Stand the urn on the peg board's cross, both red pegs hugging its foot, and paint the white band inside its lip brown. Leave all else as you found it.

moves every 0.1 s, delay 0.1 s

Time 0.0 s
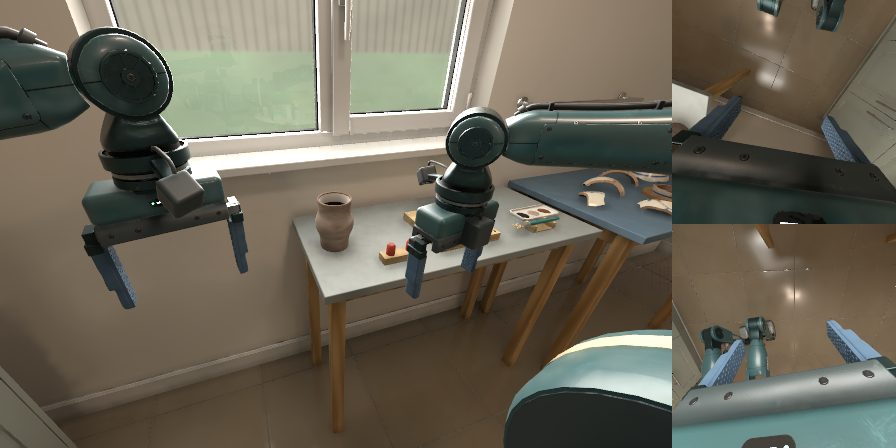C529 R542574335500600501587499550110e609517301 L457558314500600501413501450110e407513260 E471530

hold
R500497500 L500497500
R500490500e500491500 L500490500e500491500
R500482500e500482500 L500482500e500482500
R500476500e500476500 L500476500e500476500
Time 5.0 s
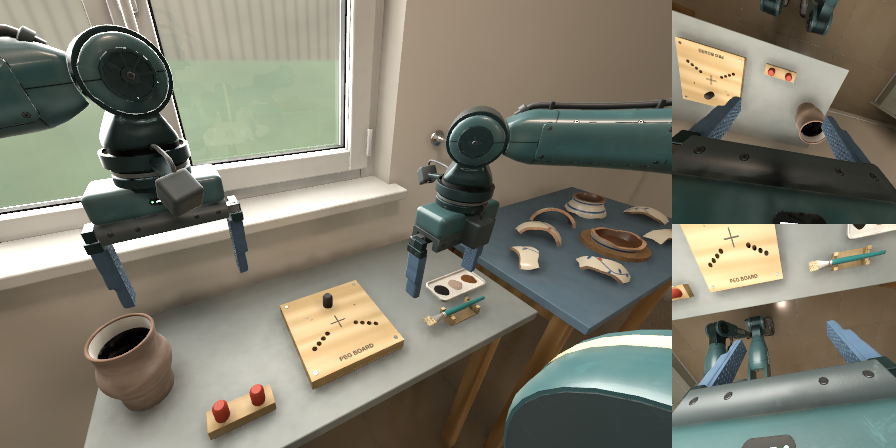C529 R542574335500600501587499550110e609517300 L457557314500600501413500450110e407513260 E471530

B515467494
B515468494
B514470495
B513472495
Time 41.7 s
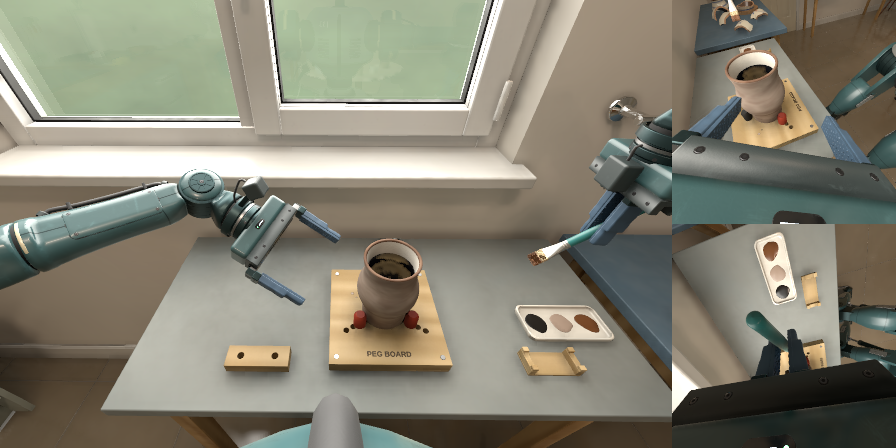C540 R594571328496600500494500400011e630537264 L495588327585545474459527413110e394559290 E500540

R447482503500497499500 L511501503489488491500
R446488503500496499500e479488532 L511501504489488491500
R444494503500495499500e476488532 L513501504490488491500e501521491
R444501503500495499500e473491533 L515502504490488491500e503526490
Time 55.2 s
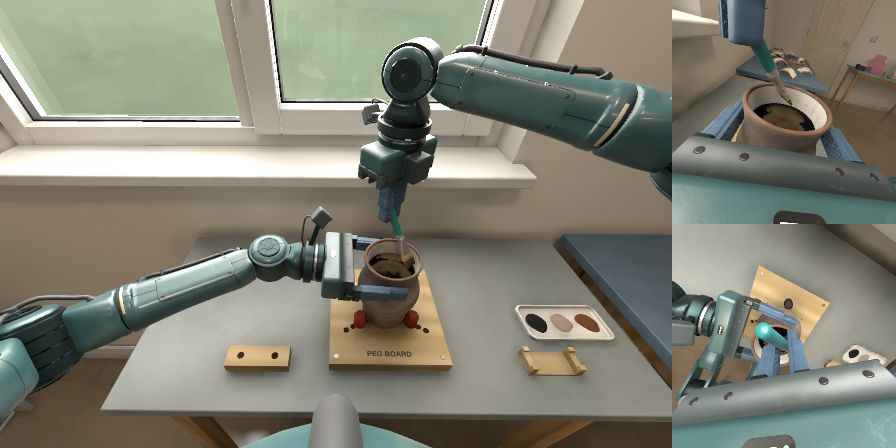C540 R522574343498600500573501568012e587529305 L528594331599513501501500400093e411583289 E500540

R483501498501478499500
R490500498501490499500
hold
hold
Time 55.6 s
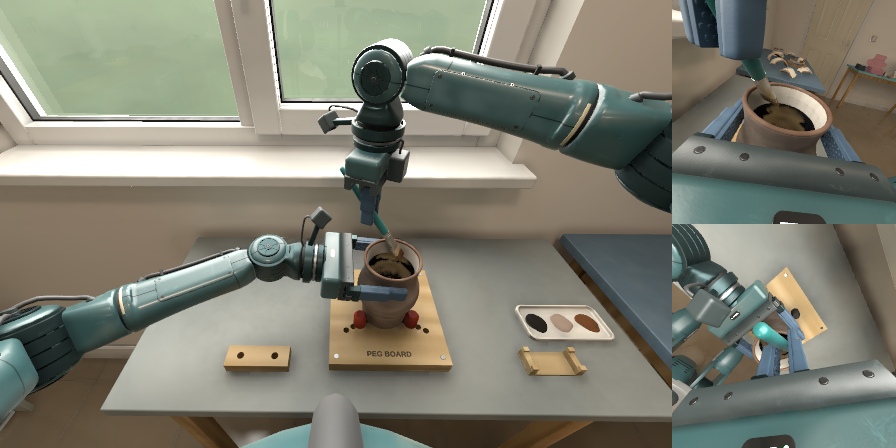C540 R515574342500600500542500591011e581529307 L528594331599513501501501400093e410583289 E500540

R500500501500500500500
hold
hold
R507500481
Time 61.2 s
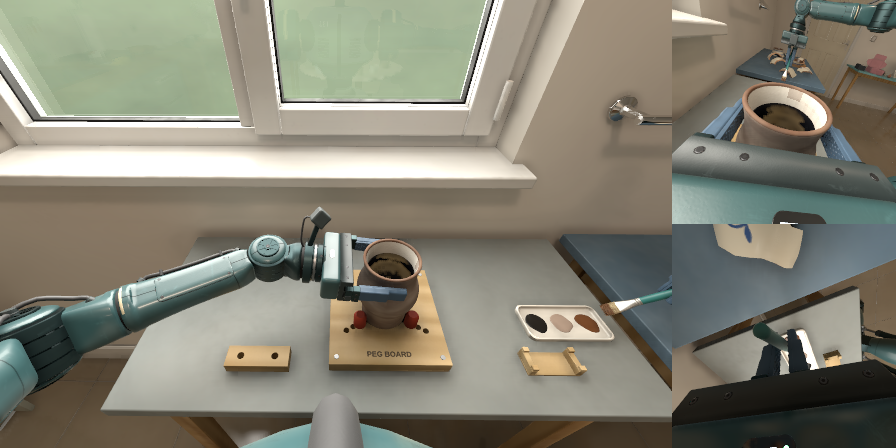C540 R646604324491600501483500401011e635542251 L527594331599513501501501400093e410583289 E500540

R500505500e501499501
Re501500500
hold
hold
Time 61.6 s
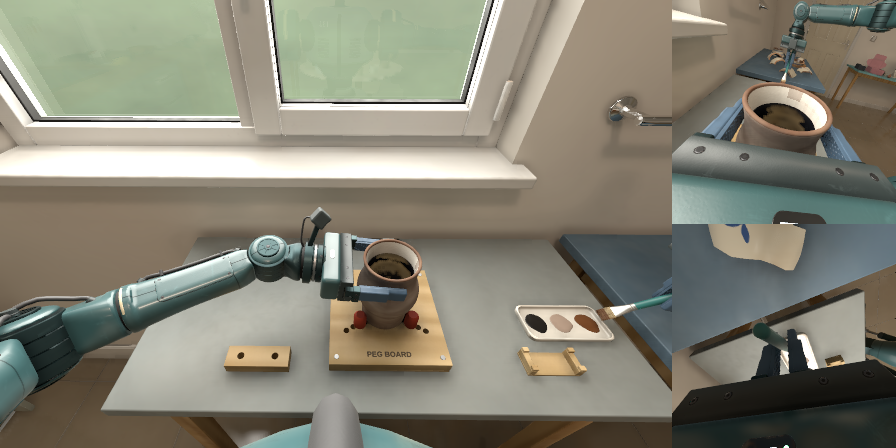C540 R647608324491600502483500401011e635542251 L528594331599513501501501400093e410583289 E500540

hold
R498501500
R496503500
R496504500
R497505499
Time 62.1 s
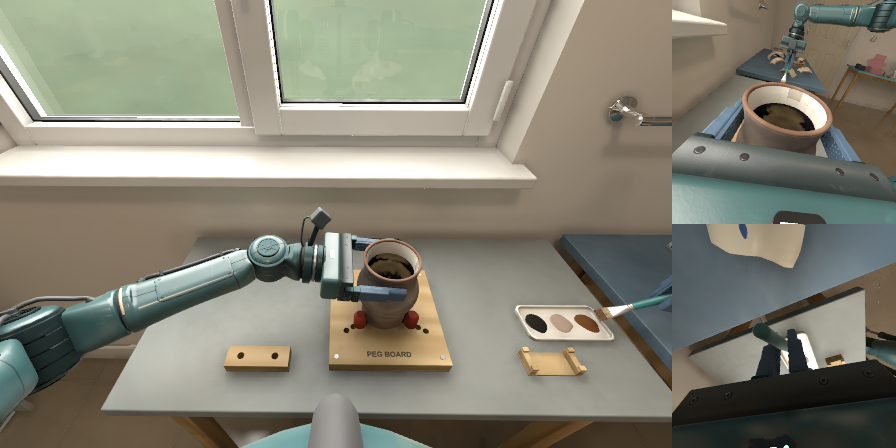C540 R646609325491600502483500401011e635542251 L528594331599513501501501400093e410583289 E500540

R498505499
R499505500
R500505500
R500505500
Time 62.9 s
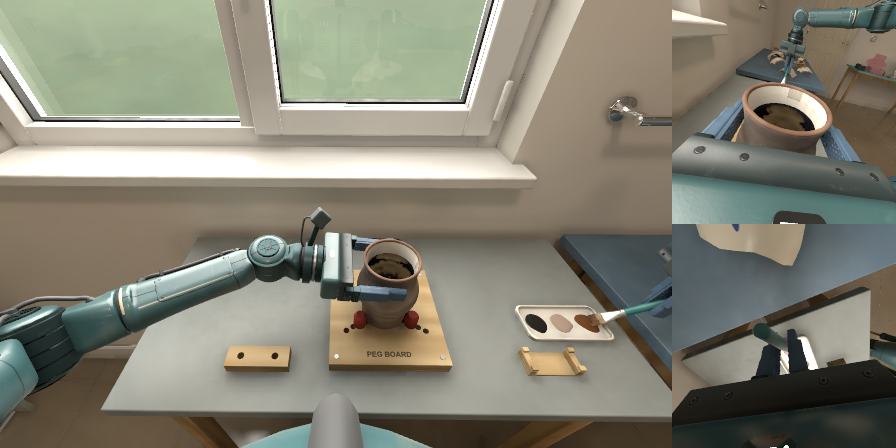C540 R645613324491600502483500401011e634543252 L528594331599513501501501400093e410583289 E500540

R500503500
R500503500
R500503500
R500500500 L500500500
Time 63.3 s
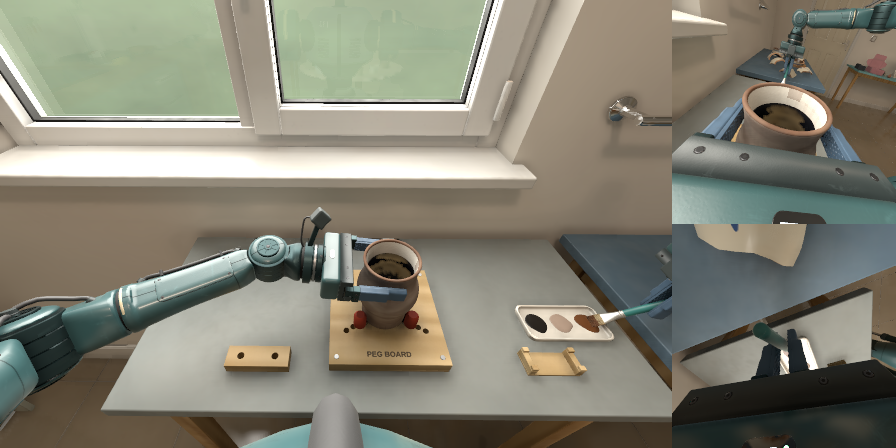C540 R645614324491600502483500401011e634543252 L528594331599513501501501400093e410583289 E500540

hold
hold
hold
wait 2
R500482500
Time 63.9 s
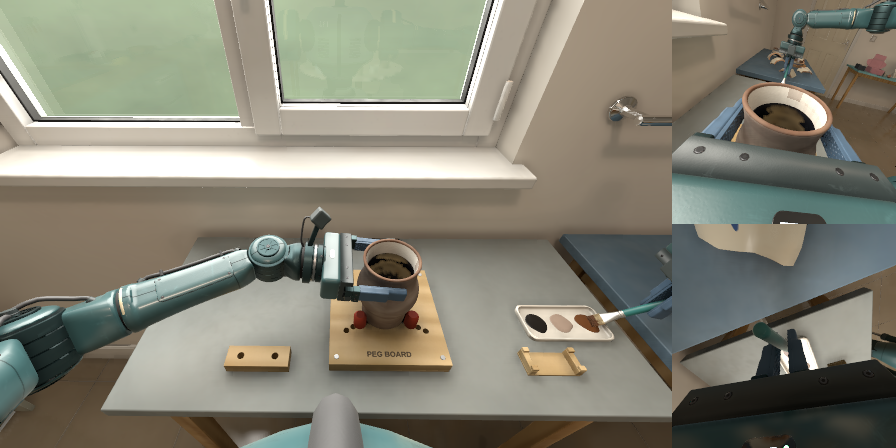C540 R645614324491600502483500401011e634543252 L527594331599513501501501400093e410583289 E500540

R498464501500499500500
R491453502500497499500
R482452502500497499500
R469457503500497499500
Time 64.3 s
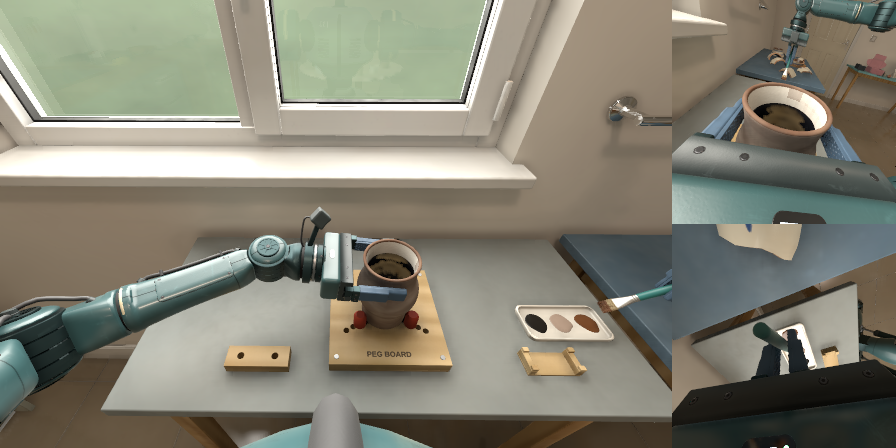C540 R643599325492600502486500401011e635541250 L527594331599513501501501400093e410583289 E500540

R458465503
R451471504499497500500
R449472503500497500500
R449473503500497500500
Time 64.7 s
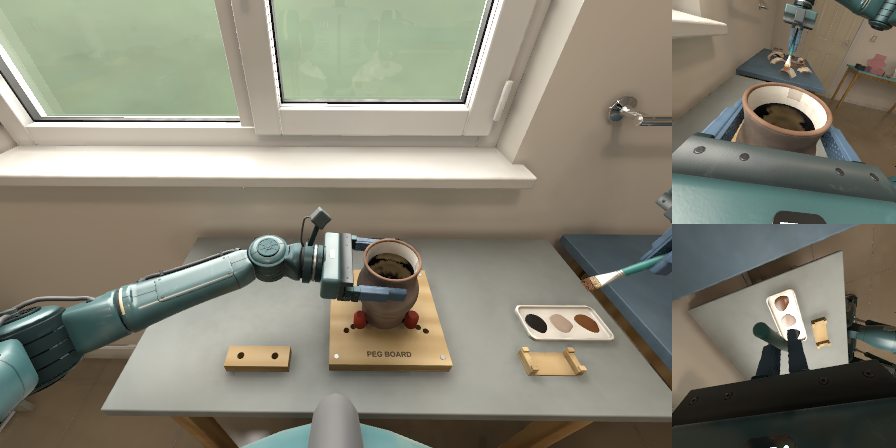C540 R625584326493600501490501401011e635539251 L528594331599513501501501400093e410583289 E500540

R449474503500498499500e495490516
R449474504499498499500e494488519
R449473503499497500500e492486522
R449474503500497500500e490488525
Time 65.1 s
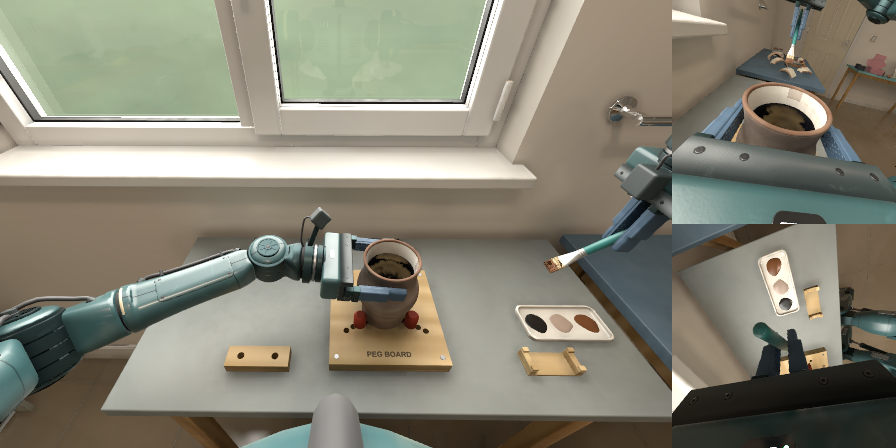C540 R603573327495600501493501400011e633535257 L528594331599513501501501400093e410583289 E500540

R449475504500498500500e488486526
R448478504500497499500e485486529
R447480504500497499500
R445487504500496499500
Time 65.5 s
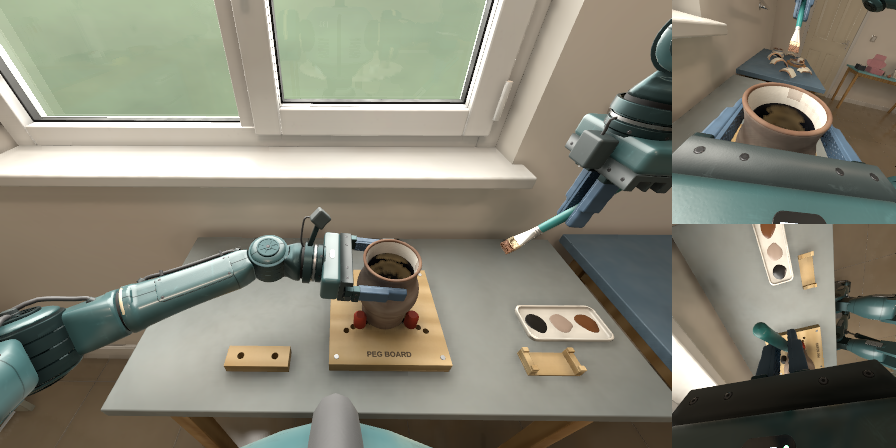C540 R581563329496600501497501400011e628530268 L527594331599513501501501400093e410583289 E500540

R444493504500496499500
R443501504500495499500
R444506504500495499500e471489531
R447510503500495499500
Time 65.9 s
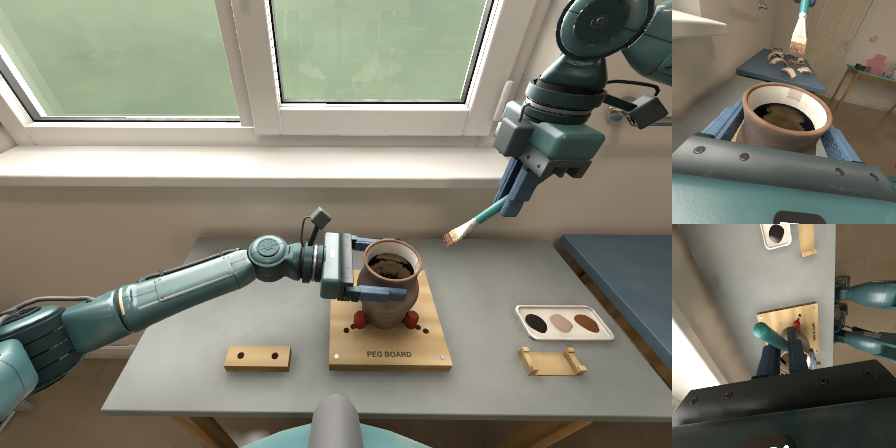C540 R561561330498600501503501400011e617525283 L528594331599513501501501400093e410583289 E500540

R450511503500495499500
R461509503500496499500
R473506502500497499500
R487503501
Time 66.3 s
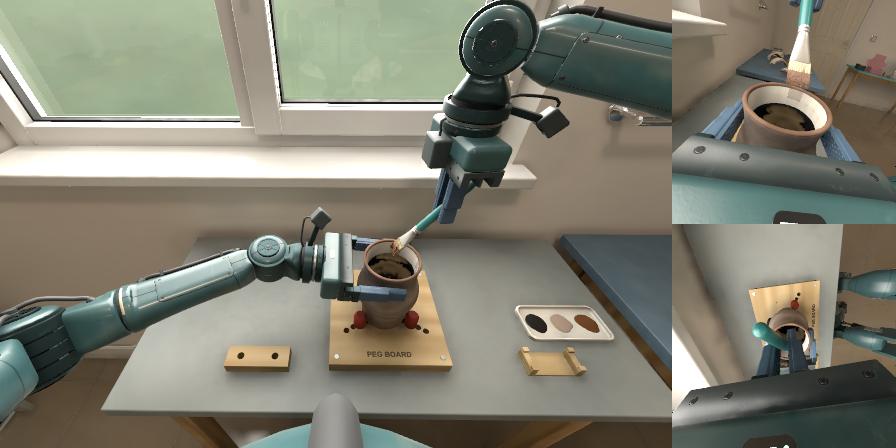C540 R539565331500600500510500401011e604522294 L528594331599513501501501400093e411583289 E500540

R496501501
hold
R500500500
R500501499500501501500
R498504498500504500500
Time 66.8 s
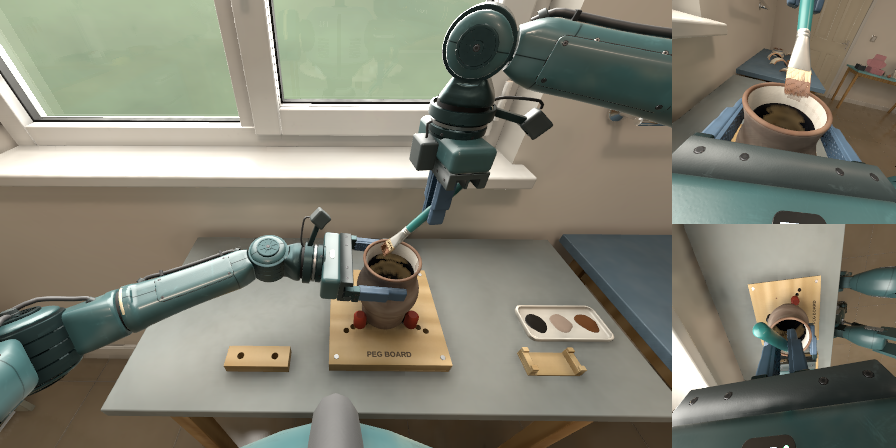C540 R536565332500600500511500401011e601522296 L527594331599513501501501400093e410583289 E500540

R496508498500508500500
R494512497500510500500
R494514497500510500500
R494516497500507500500
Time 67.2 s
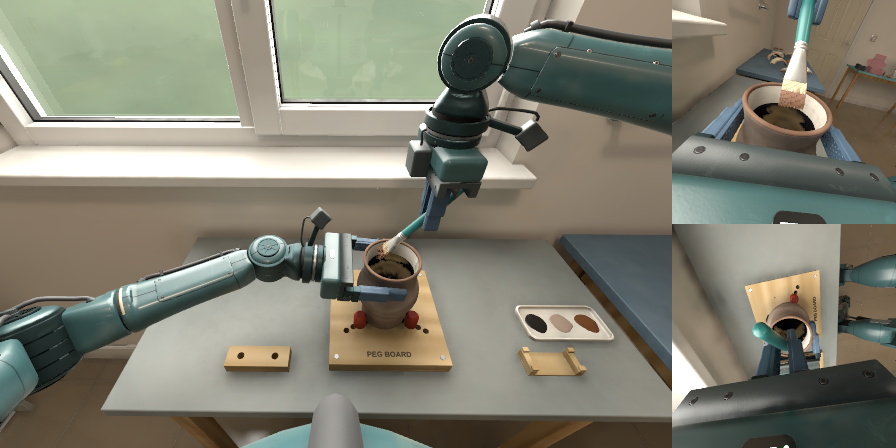C540 R535569331500600500501500400011e601523296 L528594331599513501501501400093e410583289 E500540

R494515497500504500500
R494509497500502500500
R494504496
R497500494500496500500
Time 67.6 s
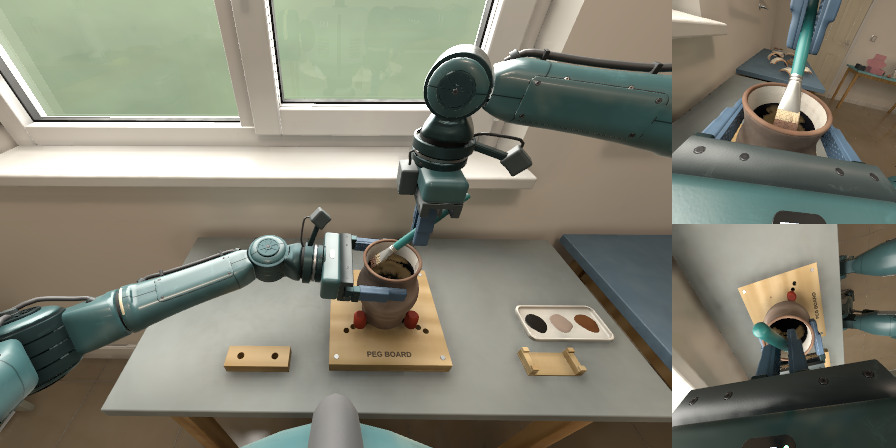C540 R532574329500600500494500400011e600525298 L527594331599513501501501400093e410583289 E500540

R502500493500491500500
R506500494499484501500
R509500497499478501500e509501494
R510500502499470500500e506501496
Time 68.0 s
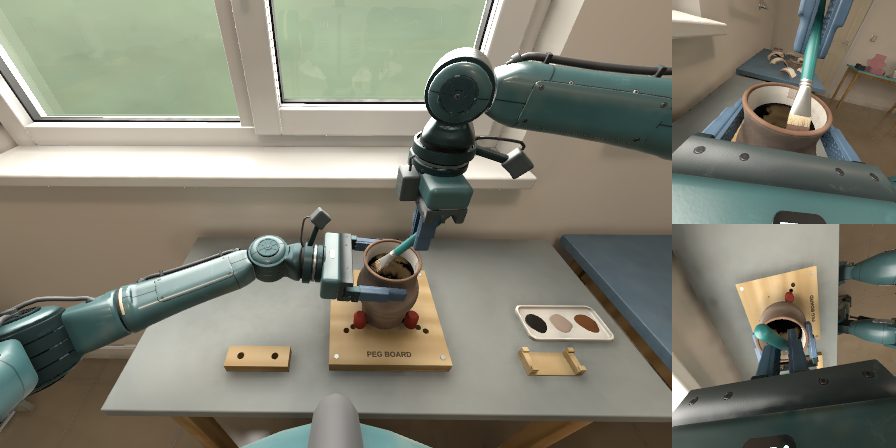C540 R533574327500600501505501400011e601526297 L527594331599513501501501400093e410583289 E500540

R509499508500464500500e504503498
R507500514499458500500e499505502
R504500518499454500500e496505504
R499500521500451500500e490505508
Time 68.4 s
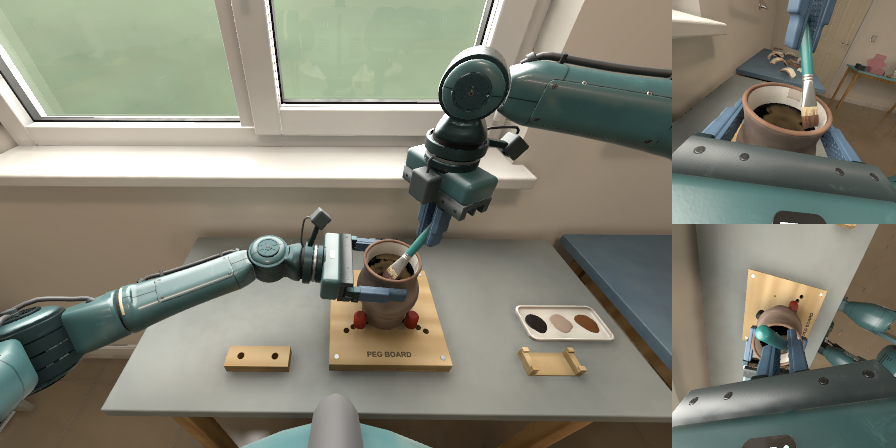C540 R536574330499600501552501415011e603527296 L527594331599513501501501400093e410583289 E500540

R496501521500450499500e486504510
R491501519500450499500e482503512
R486500517500451499500e481504512
R484500514500450499500e479501512
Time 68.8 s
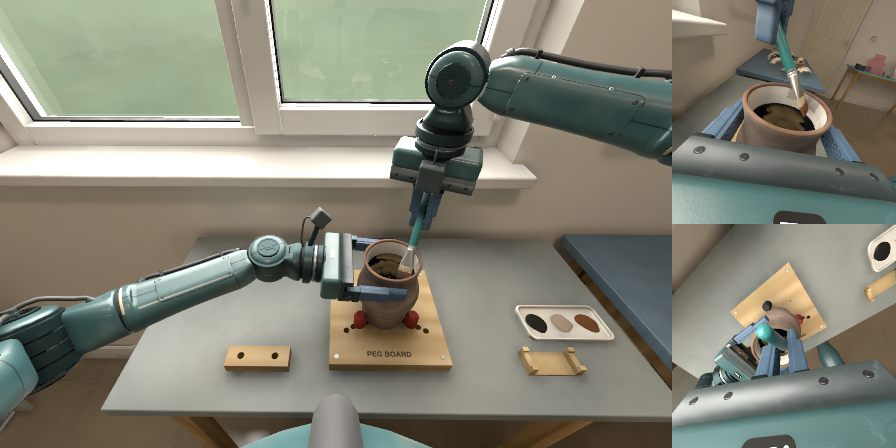C540 R534574339499600500595501469011e598529300 L528594331599513501501500400093e410583289 E500540

R481500511501450499500
R480500507501451499500
R480500504501451499500
R480501500501451499500
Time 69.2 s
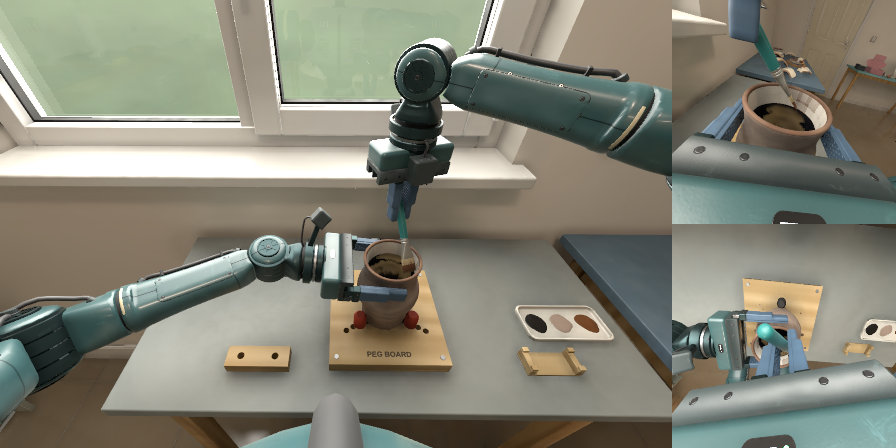C540 R526574343499600500592501539011e590530304 L528594331599513501501500400093e411583289 E500540

R480501496501450499500e484499506
R481500492501451499500
R483499490502451499500
R485500486502450499500
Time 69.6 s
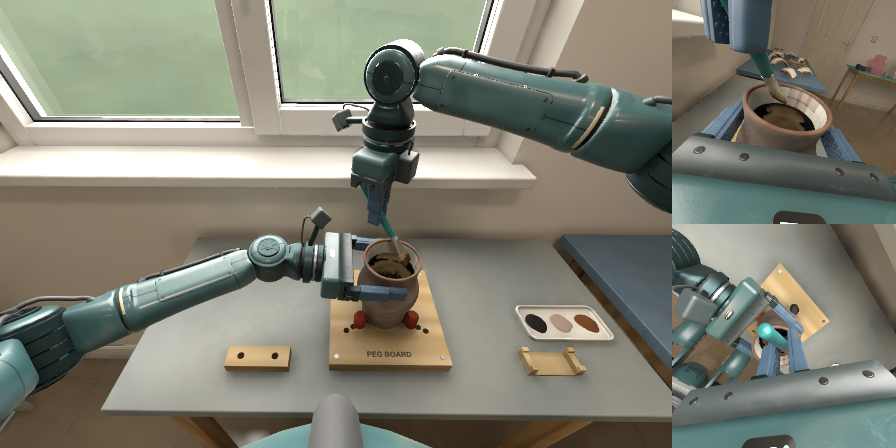C540 R517574341499600499546501589011e583530307 L528594331599513501501500400093e411583289 E500540

R488500484501450500500e494500502
R491500482501451500500e499498500
R494499481502450500500
R498500480502450500500
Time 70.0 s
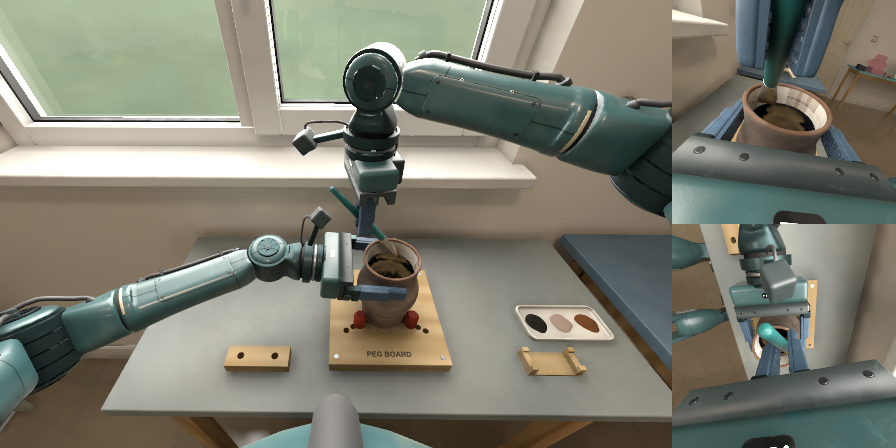C540 R512574334500600499477501597011e581531308 L527594331599513501501501400093e410583289 E500540

R502500480501451501500
R505500480501451501500
R508499481501450501500
R512499483501450501500e516501494
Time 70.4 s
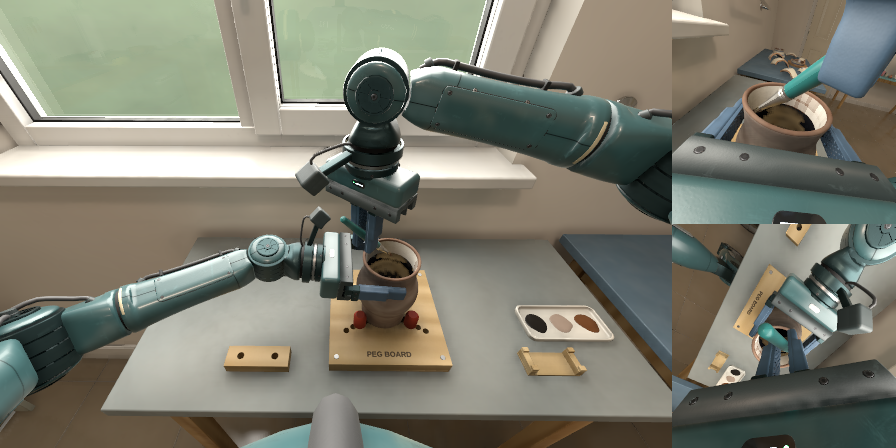C540 R512574325501600499419501559011e584533307 L527594331599513502501501400093e410583289 E500540

R515500485501450501500
R517500488500451502500
R519500490500451501500
R520500493500451501500
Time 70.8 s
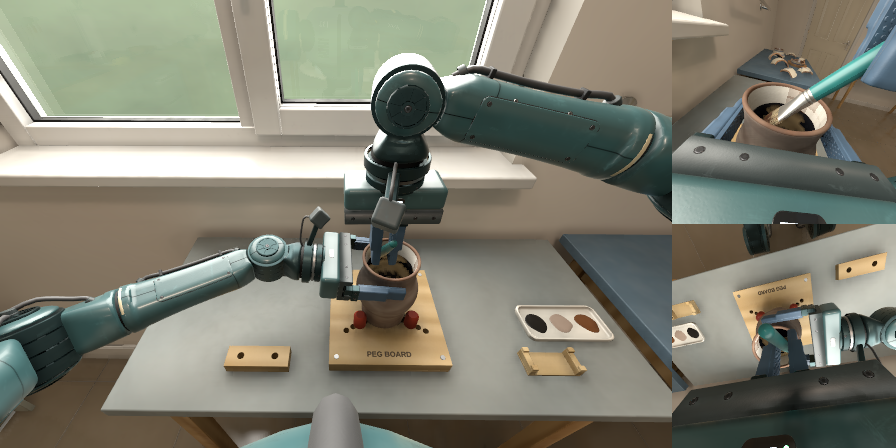C540 R519574318501600500400501492011e591535304 L527594331599513501501501400093e410583289 E500540

R522499494500452501500
R521500495499464501500
R517500496499477501500e516501490
R510500498
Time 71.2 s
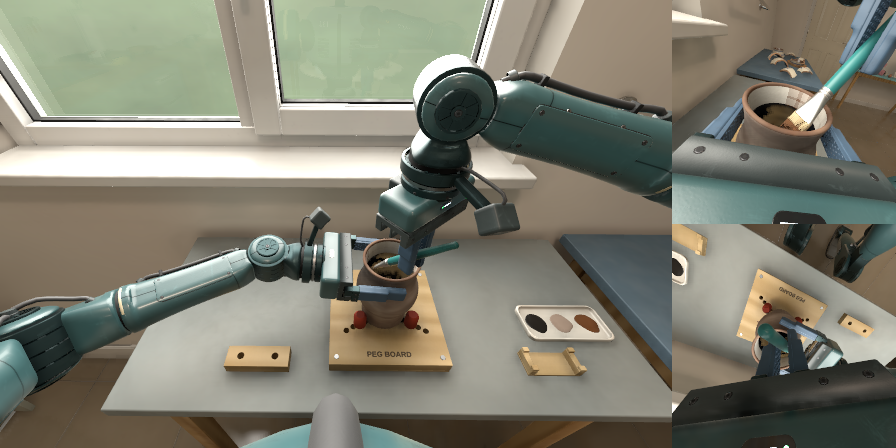C540 R528574316500600501424500434011e599538300 L527594331599513501501501400093e410583289 E500540

R504499500500497500500
hold
hold
R500499520
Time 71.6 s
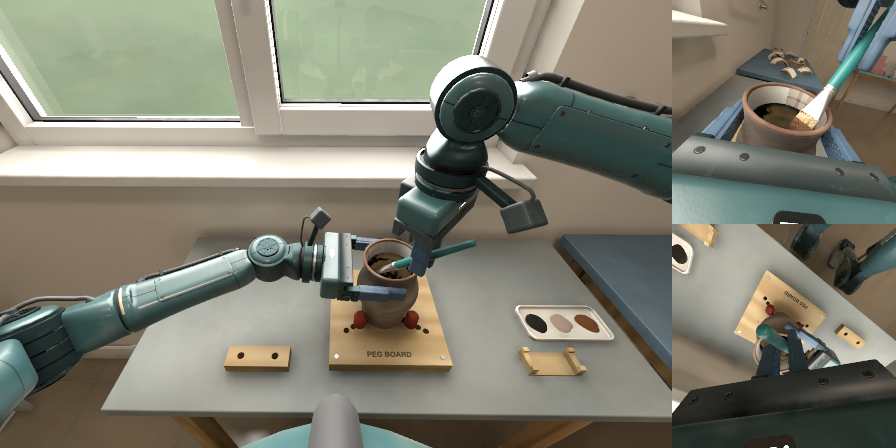C540 R531574315500600500431500428011e602537299 L527594331599513501501501400093e410583289 E500540

R500498537
R504499531500504500500
R507500512501508500500
R509500501502516500500
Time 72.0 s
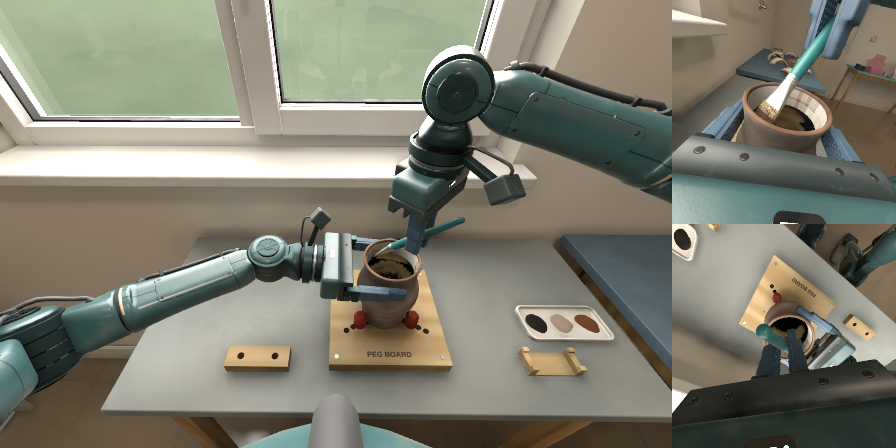C540 R531574325500600499430499429011e599538300 L528594331599512501501500400093e411583289 E500540

R507500496502523500500
R504500491501530499500e508489494
R500500487500537499500e505483495
R494499485500544499500e501486498
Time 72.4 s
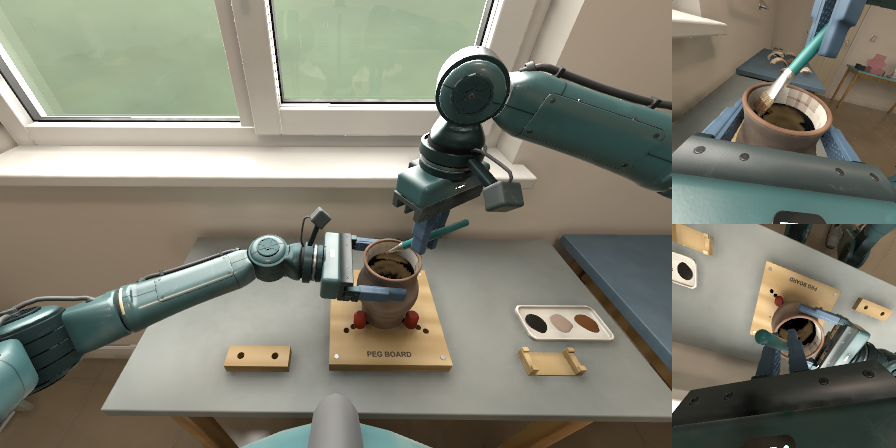C540 R533574324499600500412499453011e602536298 L527594331599513501501500400093e410583289 E500540

R489500485500548499500e495490502
R484500487500550499500
R480500490500551499500
R478500495500552499500
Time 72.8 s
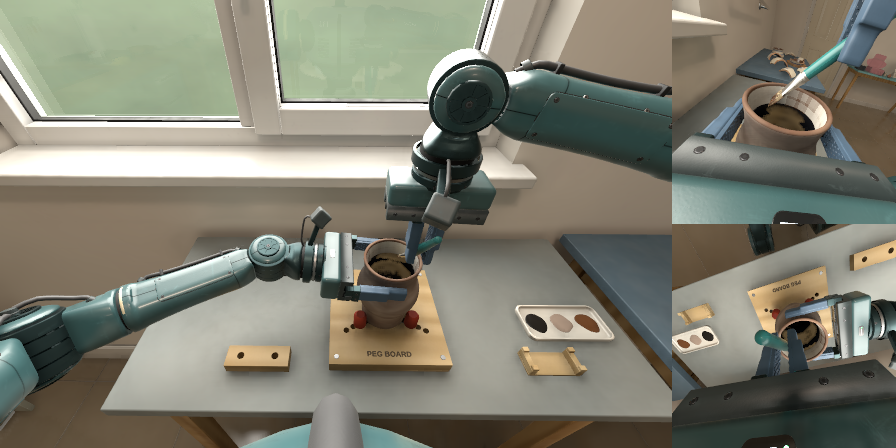C540 R529573318499600501401499516011e601531299 L528594331599513501501501400093e411583289 E500540

R477500500500552499500
R478501505499551499500e478491510
R479501509499550500500e479489508
R481500513500551500500
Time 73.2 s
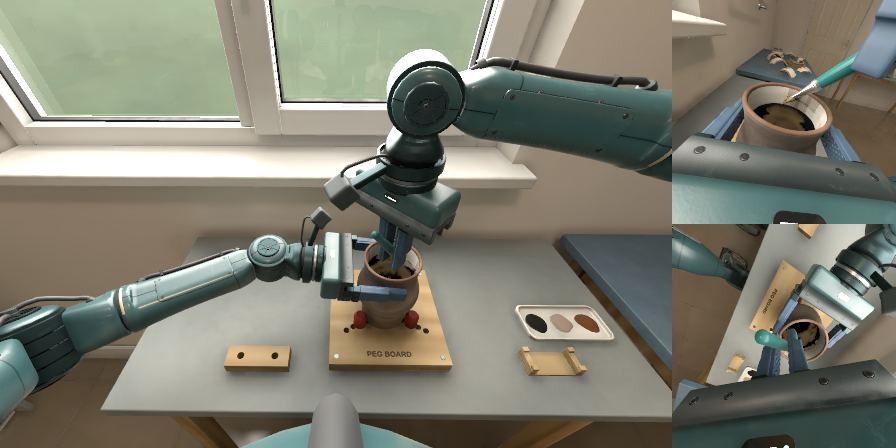C540 R519574318500600501438499578011e592528303 L528594331599513501501501400093e410583289 E500540

R483500515500550500500
R485500518500550500500
R486500520500548500500
R488500519500536500500e484494504
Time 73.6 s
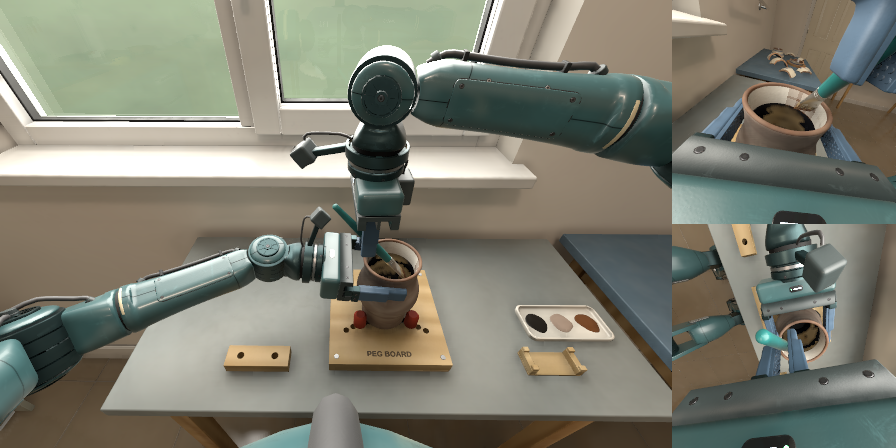C540 R512573323500600501496499600011e584526306 L527594331599513501501501400093e410583289 E500540

R491500517500522500500
R495500510500510501500
hold
hold
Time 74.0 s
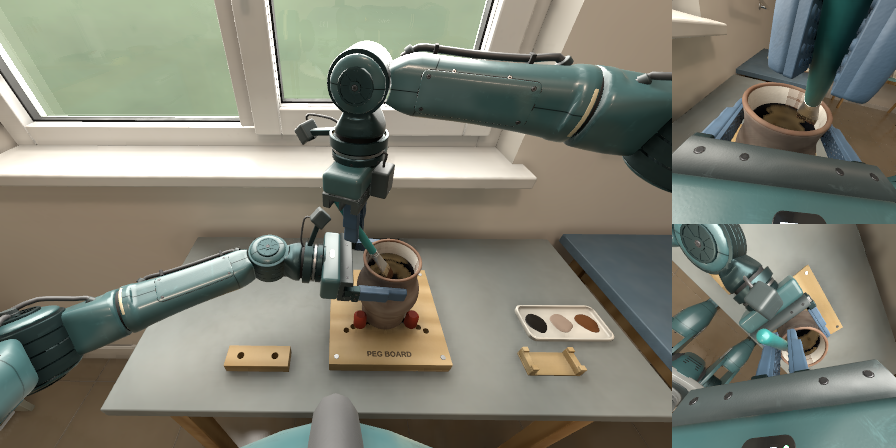C540 R508574331500600500542500591011e579524307 L528594331599513501501501400093e410583289 E500540

hold
R520499505
R537498511500499500500
R530498512500496500500
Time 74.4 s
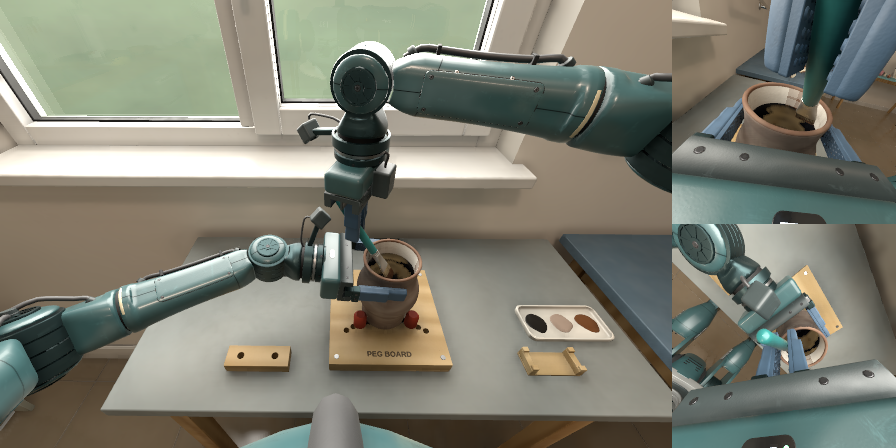C540 R511573332500600501542500591011e582525306 L528594331599512501501500400093e411583289 E500540

R510499510500491499500
R497500508500485498500
R493501506501478499500
R490500502501470500500e491499503
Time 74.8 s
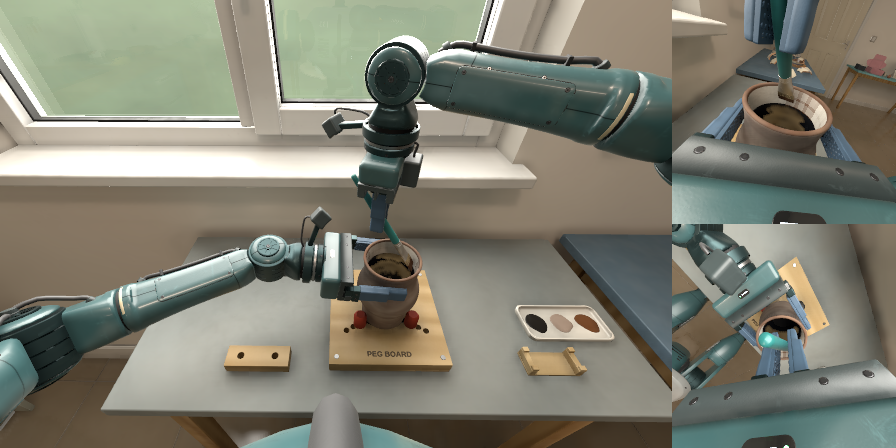C540 R518573336499600500534500594011e586526305 L528594331599513501501500400093e411583289 E500540

R487500496501464500500e491498503
R487500490501457499500e494500502
R490500484501453500500e496503502
R493500480501450500500e502504500
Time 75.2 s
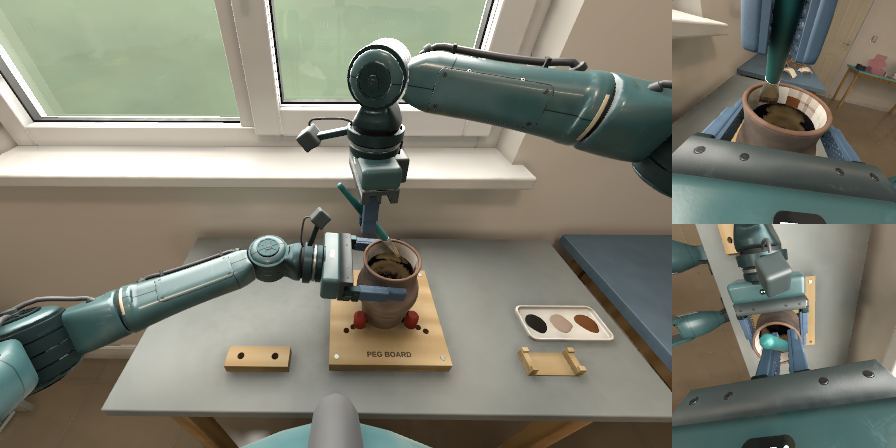C540 R513573334500600500481500598011e582526307 L527594331599513501501501400093e410583289 E500540

R496499478501450501500e504502499
R501499477500449501500
R507500478500449501500
R512500481500449501500
